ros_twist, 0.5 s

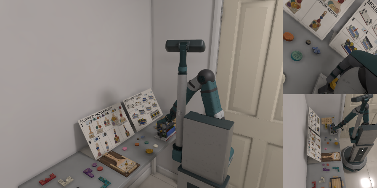R 109 417 83, 0 1 -100, 16 99 1, 16, tips 15 25 125, 14 70 126, 6 43 74. Base. Camera -1021 -303 870, 74 59 -33, 62 -79 -3

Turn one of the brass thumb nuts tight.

twist: {linear: {x: 0.035, y: 0.010, z: -0.001}, angular: {x: -0.01, y: 0.00, z: -0.07}}
gripper: {position: 0.016}
thumb: {thumb_x: 0.000, thumb_y: 0.000, thumb_z: 0.000}
index: {index_x: 0.008, index_y: 0.001, index_z: 0.000}
middle: {middle_x: 0.000, middle_y: 0.000, middle_z: 0.000}
cmd_vel: {linear: {x: -0.002, y: 0.000}, angular: {z: 0.008}}
